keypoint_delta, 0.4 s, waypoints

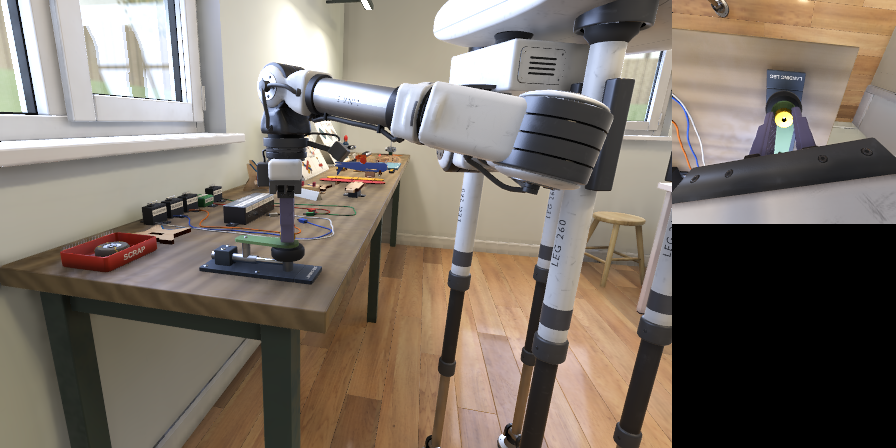R -75 178 594, 1 100 -1, 8 -1 -100, 23. Base. Camera 252, 1 26 96, 100 -2 0

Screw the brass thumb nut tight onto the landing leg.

R499500501528500510473500490 B500500500
